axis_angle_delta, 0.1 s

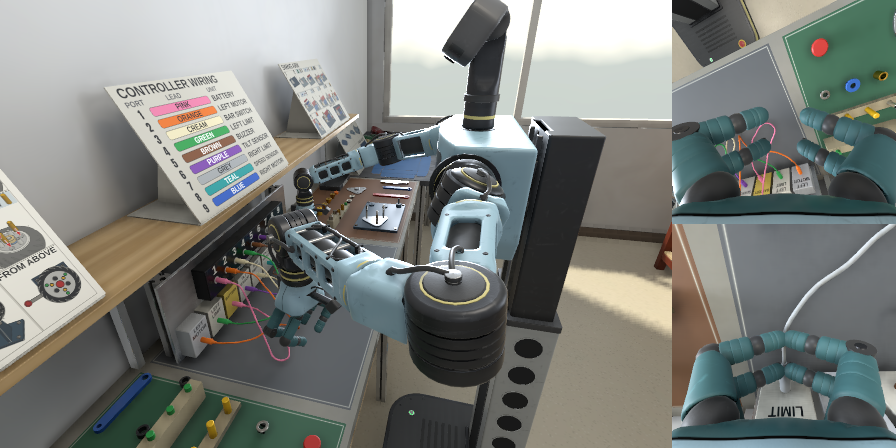R 560 -290 33, 0 0 -100, 1 100 0, 0, tips 19 -5 110, 19 7 110, -19 8 109, -19 -7 109. L 326 329 172, 1 0 -100, 39 92 0, 26, tips 19 21 109, 19 -21 109, -19 -21 109, -19 21 109. Base. Camera 104 810 660, 27 -86 -44, -96 -28 -4

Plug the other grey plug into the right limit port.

right position: 1.4 0.0 0.0; rotation: 0.26 -0.86 -0.43 0.2; thumb: 0.0 1.1 -1.0; index: 0.0 -1.7 -1.5; middle: 0.0 -1.4 -1.3; ring: 0.0 1.3 -1.1
left position: 0.2 0.0 -0.1; rotation: -0.17 0.98 0.13 0.2; gripper: 2.7; thumb: 0.0 0.0 0.0; index: 0.0 0.0 -0.1; middle: 0.0 0.0 0.0; ring: 0.0 0.0 0.0
base: 0.0 0.0 0.0
